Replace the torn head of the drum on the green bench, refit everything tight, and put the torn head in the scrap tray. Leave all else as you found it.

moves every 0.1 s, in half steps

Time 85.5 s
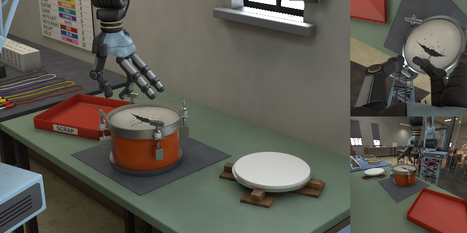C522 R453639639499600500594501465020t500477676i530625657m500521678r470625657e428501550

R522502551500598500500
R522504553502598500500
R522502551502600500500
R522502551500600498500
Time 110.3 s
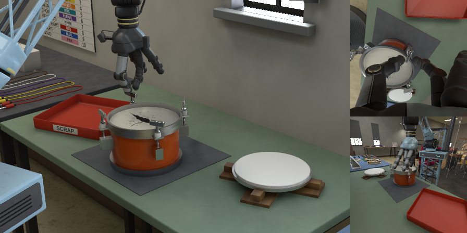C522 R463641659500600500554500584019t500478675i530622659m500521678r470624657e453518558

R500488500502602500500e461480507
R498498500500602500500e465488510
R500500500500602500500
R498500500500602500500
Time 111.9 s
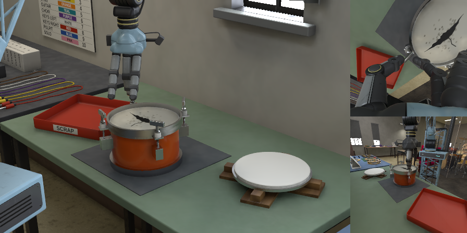C522 R463643660500600500481500402020t500477676i530622659m500521678r470624657e424512570

R500508500500524500500
hold
hold
hold
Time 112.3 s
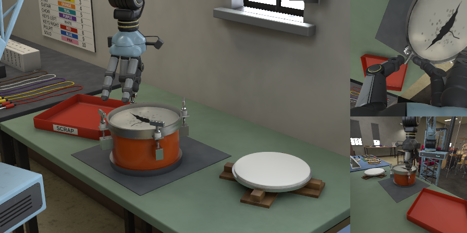C522 R463644660500600500470500405020t500477676i530622659m500521678r470624657e423512571

R500510498500462500500
R500520500500422500500
R502518500500398500500
R500506500500396500500
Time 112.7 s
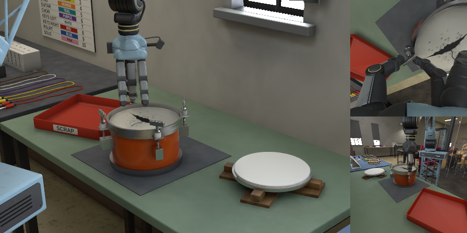C522 R463646660500600500521500402021t500477676i530622659m500521678r470624657e427513570

R500500498500396500500
R500500498500398500500e541504482
R500500500500398500500t500501499
R500500498500396500500
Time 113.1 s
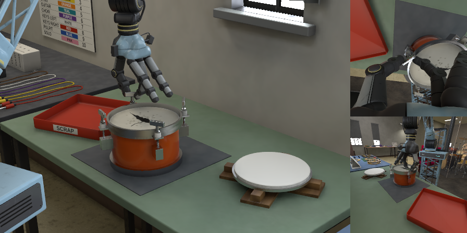C522 R463646660500600500580500441022t500476676i530622659m500521678r470624657e434514567

R500500498500396500500
R500500498500396500500t500502499
R502500498500396502500e545510481
R502500500500396500500
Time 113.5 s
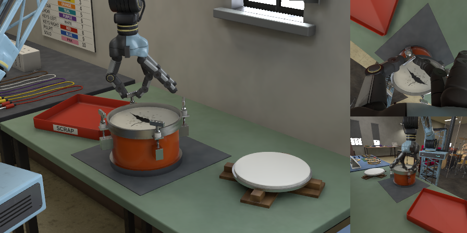C522 R462646660500600500600500509021t500477676i530622659m500521678r470624657e442515564

R502500500500398500500
R500500500500398500500e544516484
R502500498498396500500
R504500497498396500500t500502500
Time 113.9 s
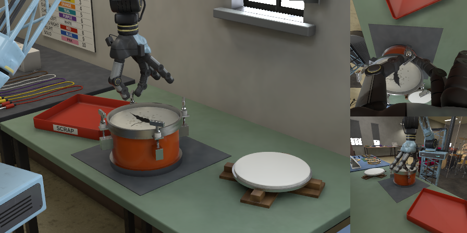C522 R463646660500600500569500573021t500477676i530622659m500521678r470624657e450518560

R502500500500396500500
R502500500500398502500t500502500e548520483
R502500500500400502500
R502496500500430500500
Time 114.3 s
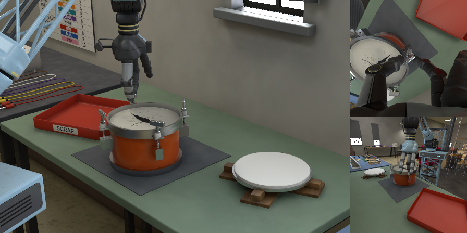C522 R463646660500600500506500600020t500477676i530622659m500521678r470624657e459522557

R500484500500502500500
R500472500500568500500e470478502
R498468500500600500500e458472504
R498468500500604500500t500499500
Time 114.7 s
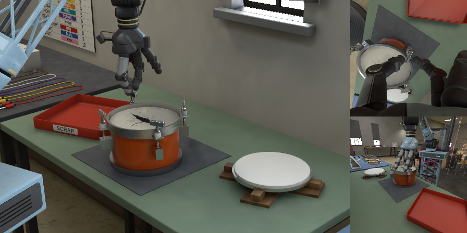C522 R462641659500600500547500588019t500478676i530622659m500521678r470624657e455519557

R498478500500604500500t500499500
R500490500500602500500
R500500500500602500500
R500500500500602500500e466488512
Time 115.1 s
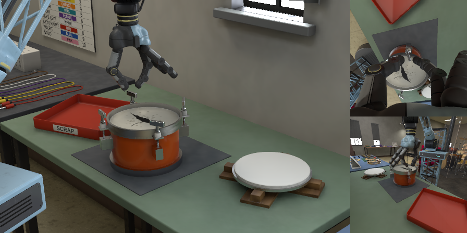C522 R463640660500600500594500535020t500477676i530622659m500521678r470624657e446514559

R500498500500602500500
R500500500500602500500
R500500500500602500500
R498500500500602500500
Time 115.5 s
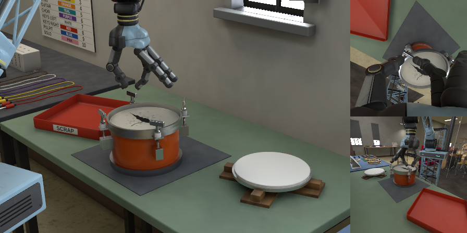C522 R462639660499600500594500465020t500477676i530622659m500521678r470624657e438512562

R500500500500602500500e466494512
R500500500500600500500
R500500500500600498500
R500498500500602498500
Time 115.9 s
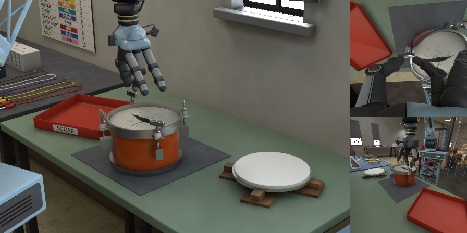C522 R463639660500600500549500413020t500477676i530622659m500521678r470624657e431511565

R498500500500602500500e468496512
R500508500500596500500
R502520500500588500500
R500528500500574500500
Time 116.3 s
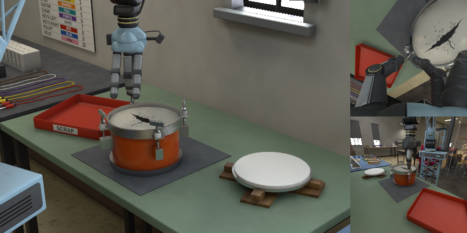C522 R462642660500600500486500401020t500477676i530622659m500521678r470624657e425511568

R500530500500516500500
R502526500500450500500
R502518498500408498500
R498508498500398500500
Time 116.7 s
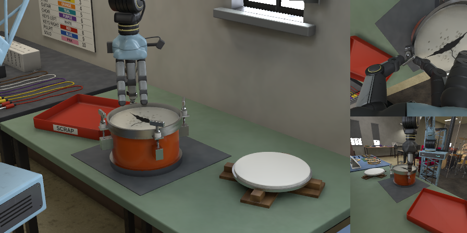C522 R463646660500600500510500400021t500477676i530622659m500521678r470624657e427513570

R498500500500398500500
R500500500500398500500
R500500498500398500500
R500500498500398500500e543506482
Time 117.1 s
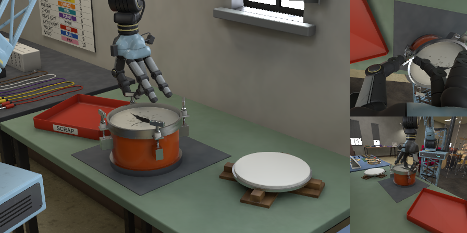C522 R463646660500600500573500431021t500477676i530622659m500521678r470624657e433514567

R500500500500398500500
R502500500500398500500t500501500
R500498500500400500500
R500500500500400500500e542512484
